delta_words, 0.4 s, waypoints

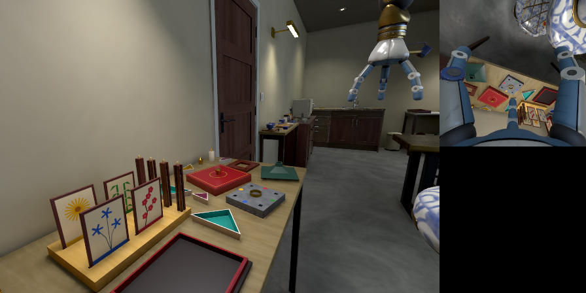R 474 2 591, 0 100 0, -61 0 -79, 142, tips 0 -82 147, 71 41 147, -71 41 147. Base. Camera 364, -1 23 97, 100 3 0

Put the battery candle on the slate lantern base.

R right 0 B577468519
